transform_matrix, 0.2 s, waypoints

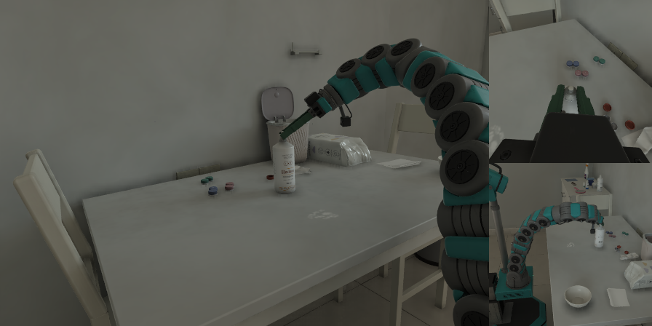R 630 -39 918, 45 67 -59, 83 -55 0, 20. Camera -62 498 1055, 84 -49 -24, -51 -86 -6
matrix: 0.320 0.834 0.450 0.630 0.490 -0.552 0.674 -0.039 0.811 0.005 -0.585 0.918; gripper: 0.020

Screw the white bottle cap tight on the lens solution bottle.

matrix: 0.327 0.834 0.445 0.630 0.493 -0.552 0.672 -0.038 0.806 0.000 -0.592 0.914; gripper: 0.000
